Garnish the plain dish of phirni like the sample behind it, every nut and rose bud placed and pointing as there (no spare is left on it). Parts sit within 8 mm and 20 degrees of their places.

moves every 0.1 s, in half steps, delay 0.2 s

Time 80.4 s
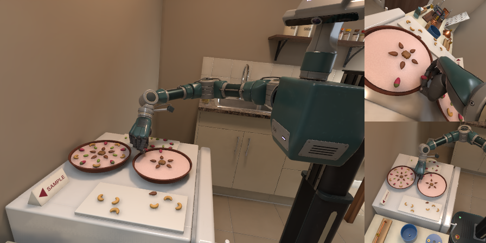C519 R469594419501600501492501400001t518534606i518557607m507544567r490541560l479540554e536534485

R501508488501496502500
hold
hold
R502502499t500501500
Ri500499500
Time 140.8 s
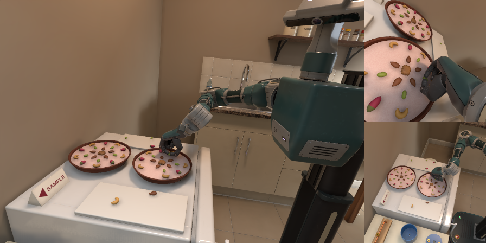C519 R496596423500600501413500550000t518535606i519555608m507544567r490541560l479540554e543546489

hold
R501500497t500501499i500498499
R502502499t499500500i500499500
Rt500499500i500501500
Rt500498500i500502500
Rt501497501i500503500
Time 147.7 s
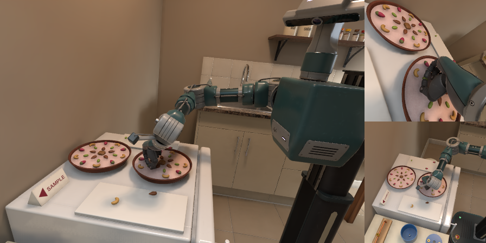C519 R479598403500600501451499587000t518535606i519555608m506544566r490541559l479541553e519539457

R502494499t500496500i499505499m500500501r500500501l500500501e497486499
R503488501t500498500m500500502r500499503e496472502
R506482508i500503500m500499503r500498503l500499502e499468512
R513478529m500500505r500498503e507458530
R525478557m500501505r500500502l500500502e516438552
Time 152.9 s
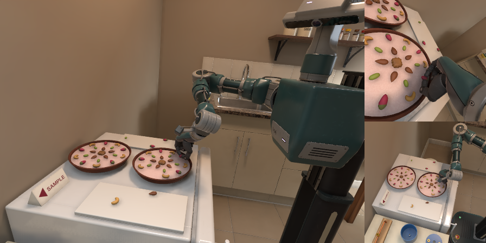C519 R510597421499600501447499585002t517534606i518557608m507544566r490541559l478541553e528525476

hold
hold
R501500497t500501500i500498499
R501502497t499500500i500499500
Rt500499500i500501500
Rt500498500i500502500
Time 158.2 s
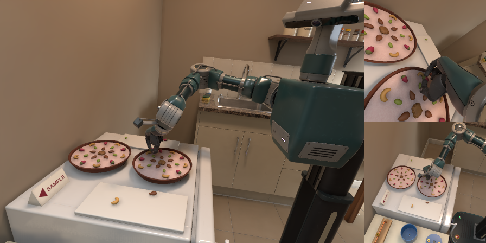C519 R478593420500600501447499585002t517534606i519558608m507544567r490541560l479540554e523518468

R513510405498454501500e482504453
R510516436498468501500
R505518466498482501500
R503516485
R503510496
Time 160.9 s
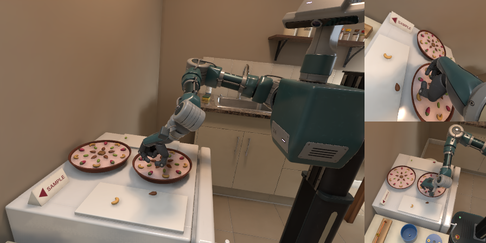C519 R484586388500600500412500547009t518529606i518564608m506544574r490540566l478539559e518513453

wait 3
R503492496t499495501i499506500
R505482493t499490502i498511500
R511468478t498485504i497516503
R519458463500498500500t497485509i498517511
R531452443500494500500t498485514i499517517e495472455
R541452427502488499500t501486513i500513513
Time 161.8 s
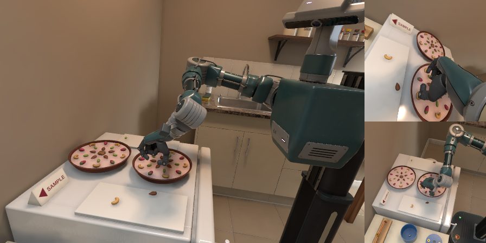C519 R485582386500600500412500547024t516520608i516574609m506544574r490540566l478539560e518511452

R545456418502478499500t503491508
R545462418500468500500t502495503
R539470428500464500500t501498501
R533478442499466498500t500498500
R524486460497474499500t498499500
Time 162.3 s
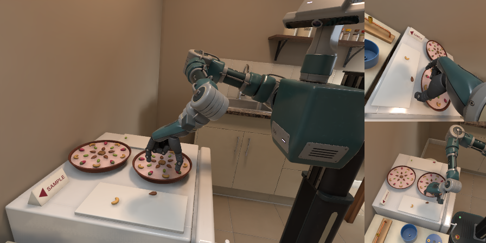C519 R494570368500600501405499532052t517501624i515593626m506544574r490540566l478539560e516504439

R515492476498482501500e502492495
R507496487
hold
hold
hold
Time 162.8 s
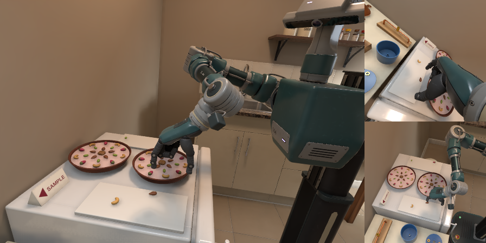C519 R499567358500600501401500512053t515500624i515593626m506544574r490540566l478539560e516502435

hold
hold
hold
hold
hold
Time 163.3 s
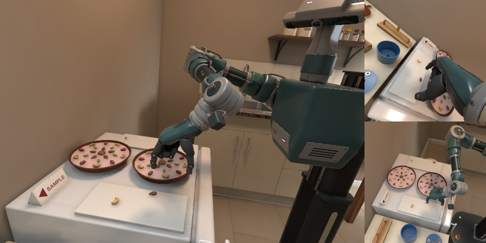C519 R499567358500600500401500512053t515500625i515593626m506544574r490540566l478539560e516502435

hold
hold
hold
hold
hold
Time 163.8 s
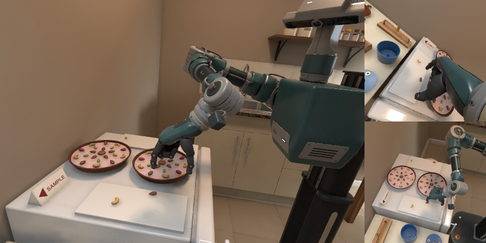C519 R499567358500600500401500512053t515500625i515593626m506544574r490540566l478539560e516502435

done
